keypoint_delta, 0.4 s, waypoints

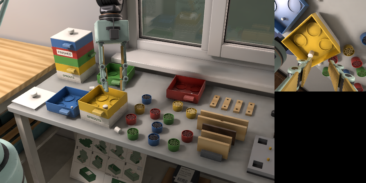R -107 596 1021, 2 89 -45, 96 10 25, 50. Base. Camera 739, -2 52 85, 100 3 0

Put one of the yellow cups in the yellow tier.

R572491463500531582497519596 B500500500
